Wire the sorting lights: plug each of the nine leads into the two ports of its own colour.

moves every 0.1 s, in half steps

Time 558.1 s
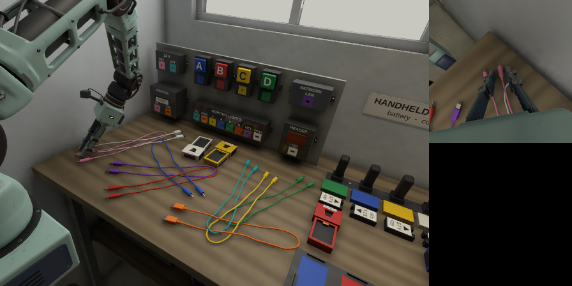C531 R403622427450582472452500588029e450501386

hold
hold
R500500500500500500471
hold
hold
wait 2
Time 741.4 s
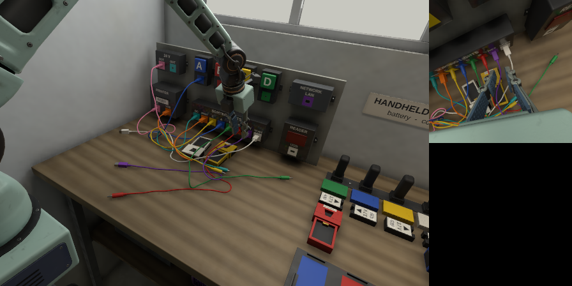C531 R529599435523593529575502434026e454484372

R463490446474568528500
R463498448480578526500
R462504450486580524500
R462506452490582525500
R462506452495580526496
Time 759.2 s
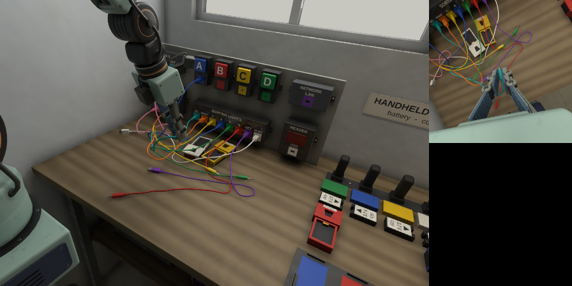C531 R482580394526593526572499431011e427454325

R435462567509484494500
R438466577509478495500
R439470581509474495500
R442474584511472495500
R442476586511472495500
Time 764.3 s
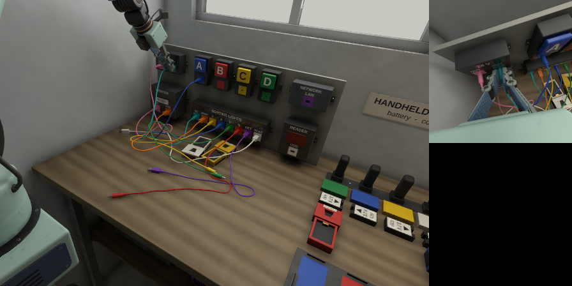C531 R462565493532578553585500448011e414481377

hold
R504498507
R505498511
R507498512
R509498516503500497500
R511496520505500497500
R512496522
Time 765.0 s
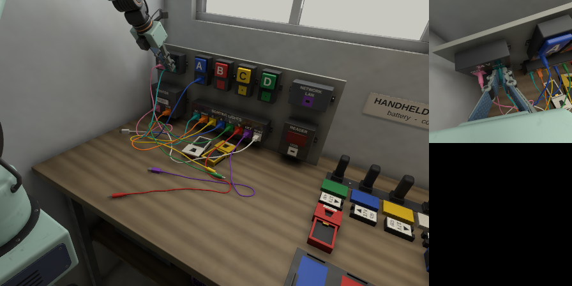C531 R462565493533579552585499448011e414482377

R515496525
R515494525508500498500
R516494529
R502506506500500500500
hold
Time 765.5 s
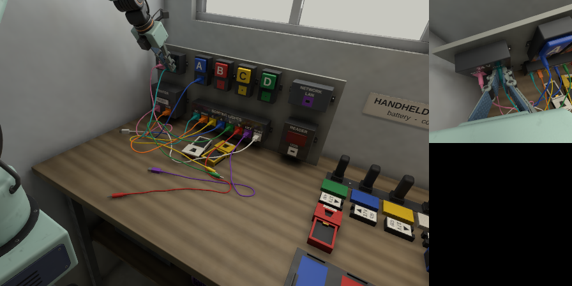C531 R463565494532579552586499448011e415483378

hold
R503506505
hold
hold
R501506502
R498506499
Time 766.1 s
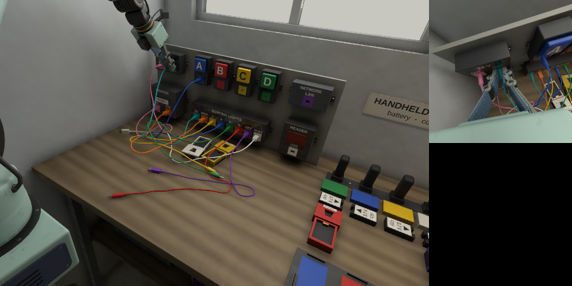C531 R463565494533578553586499448011e415482377

R497504497
hold
hold
R500500500500500500500
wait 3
R500500500500500500511
hold
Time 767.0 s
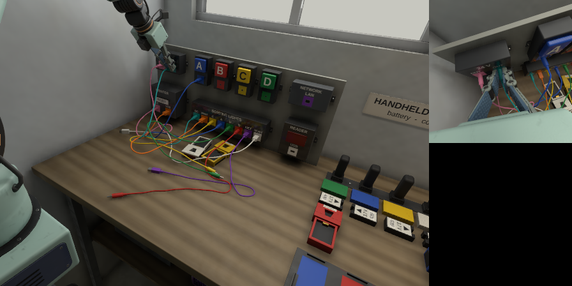C531 R463565494533578553586499448013e414482377

hold
hold
R498498499
R494496491498500501500
R488490478
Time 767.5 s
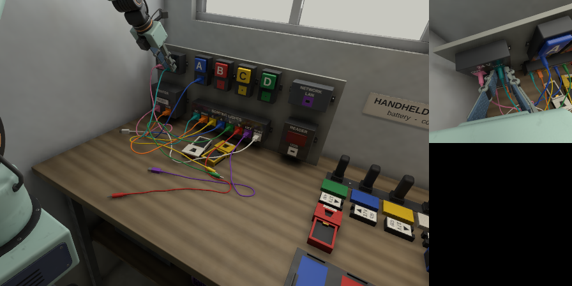C531 R462565493533578553586499448022e414481376

R486476462497502503500
R487468445497506503500
R497472428495508503500
R509486417493512506500
R531502413493516506500
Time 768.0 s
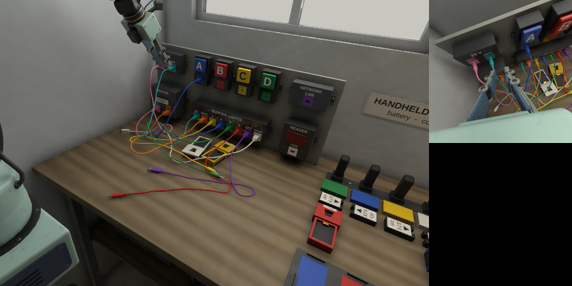C531 R460559479533580549583500444022e411471364

R547518413491518505500
R559528412491520505500
R560530414491520506500
R562530413491520506500
R564530413491520506500
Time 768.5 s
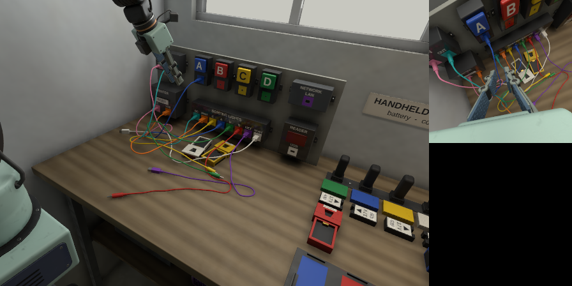C531 R475565453536586537571500430022e415465357

R562530413493520506500
R560532416494520508500
R559534418494520508500
R556538425493520506500
R552540430495518503500
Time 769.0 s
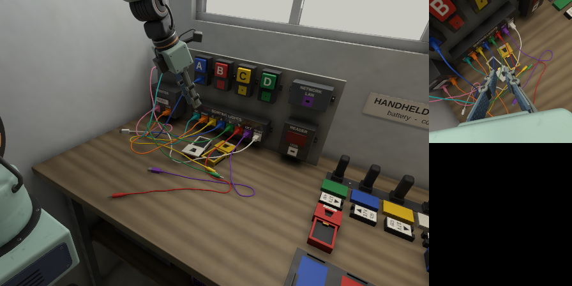C531 R491574430536590525557500418022e421463354

R550544433495518505500
R551544437497520505500
R552544438497520505500
R546544440497518505500
R545542442497518503500
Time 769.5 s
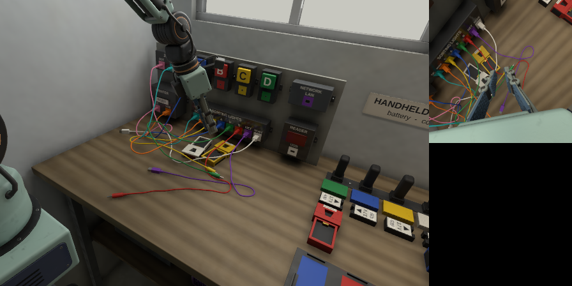C531 R505586412535592517541501409022e429465357

R542538447497516503500
R535530460499514502500
R523520471499510502500
R512512482
hold
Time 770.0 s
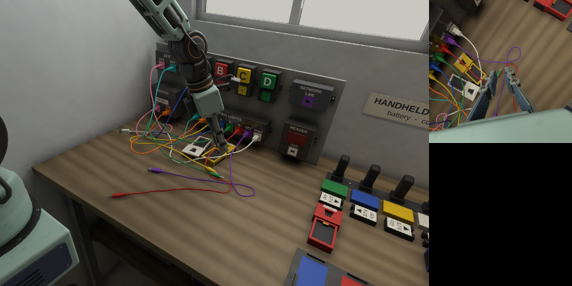C531 R513594402535593511531500405022e436467359

R500500500500500500500
R500500500
hold
R498502501500504500500
R491504506501510502500
R483508513499518502496
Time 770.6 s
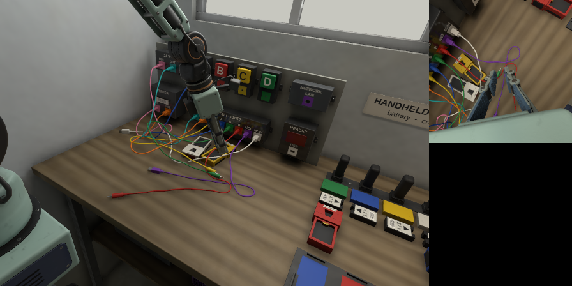C531 R512594403534593510528500404022e435468360

R474516517497532505500
R463524524500542506492e455538556
R455532526500550508500
R452538529500554508500
R454542529500554506500
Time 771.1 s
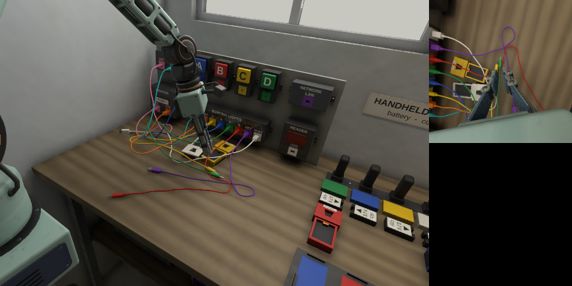C531 R502601409529596496487500401014e424479375

R461540525502546506500
R466536521503538505500
R473530515503530503500
R482520511501520504500
R489512507501512502500
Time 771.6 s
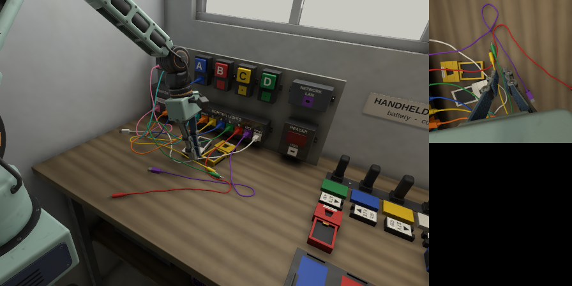C531 R493610414523597488455500411014e419489383

hold
hold
hold
hold
R492504502500498500500
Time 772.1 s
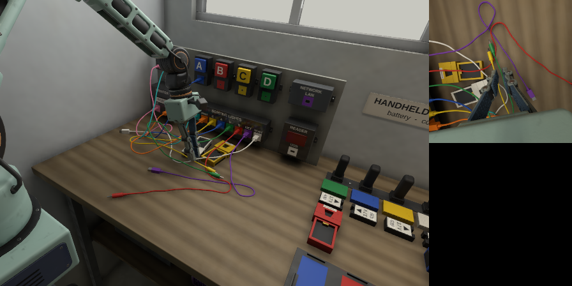C531 R493611415523597488453500412014e419490384

R485512504500496500500
R478522504500496500500
R478528504500496500500
R484530502
R494530502
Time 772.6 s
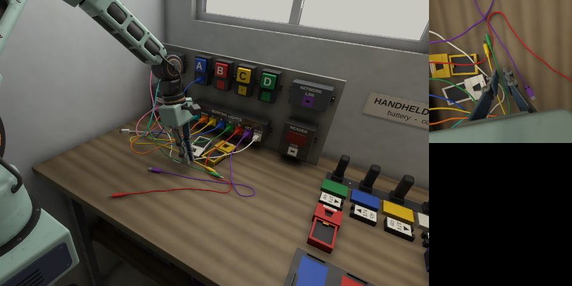C531 R488617416523597488456500410014e417492385

R500526500
R500520500
R500512500
R500506500
hold
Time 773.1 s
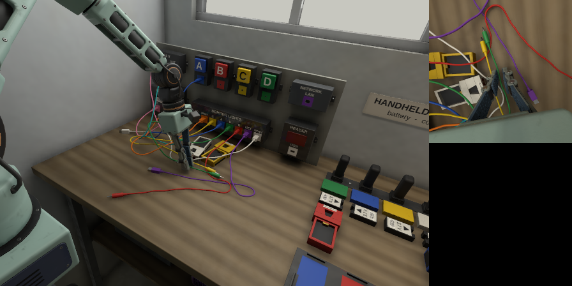C531 R488622416523597488456500410014e418495387

R500500500500500500486
hold
hold
hold
hold
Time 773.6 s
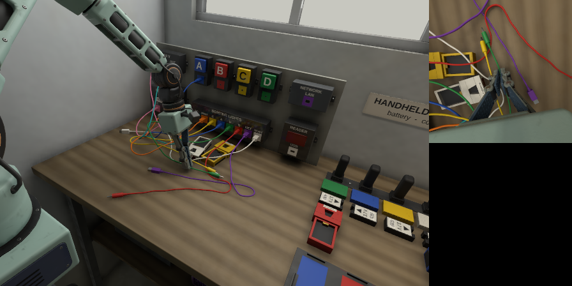C531 R488622416523597488456500410003e418495387

hold
R498488499498500494500
R495474497495500489500
R490462492491502482500
R488458485489508480500
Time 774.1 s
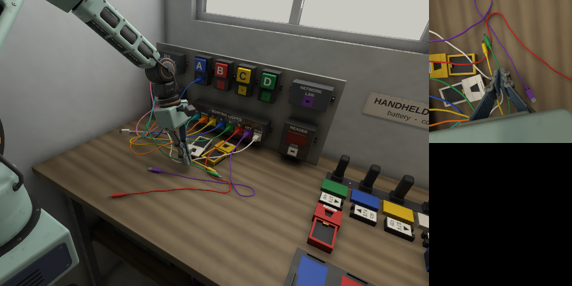C531 R487617415530594485455500410003e410494386

R483466467491520484500
R480480449494530491500
R482496441498534499500
R483508444503534503500
R487520452506530509500
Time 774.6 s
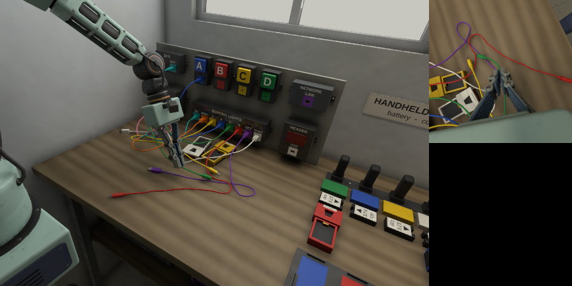C531 R482612404532591474436500423003e401494384

R492526461509524512500
R496532478512514513500
R499534490511504511510
R501526498508500508500
R502516499508500506512
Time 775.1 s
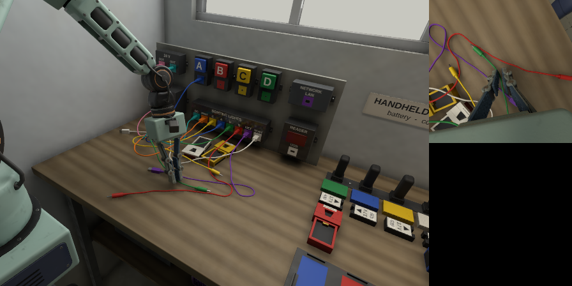C531 R481620397518596479426500433013e411491384

hold
hold
R498490501
R501476502
R510460506498498499500
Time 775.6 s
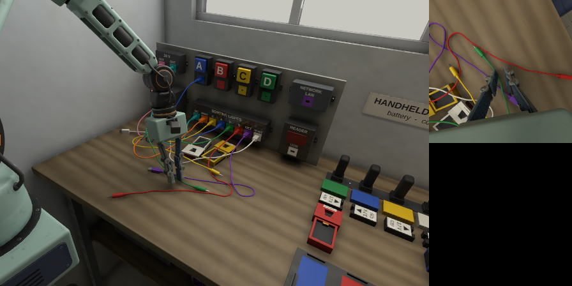C531 R481619397517597482426500433019e412489383

R520452513495494495500
R535452524492488492500
R550460532486482487500
R557478536485480483500
R559496542485480483503
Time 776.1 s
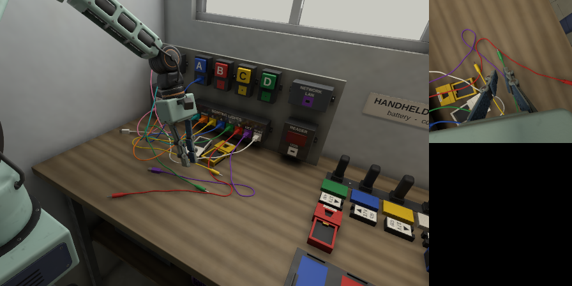C531 R492608404529593476435500424019e409492384

R559508544487482483500
R555514543489482482504
R543514536490484484500
R532510527493490488500
R518506514498494492500
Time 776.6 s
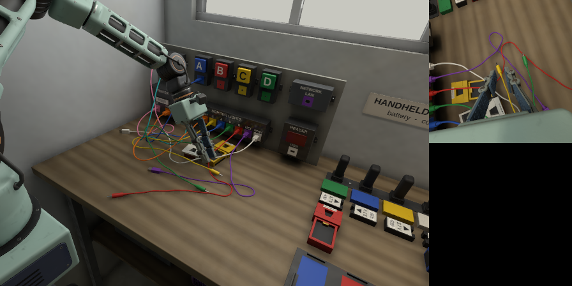C531 R505610414545585471446499416023e410507393

hold
hold
hold
R511506493503492503500
R524514487504484507496
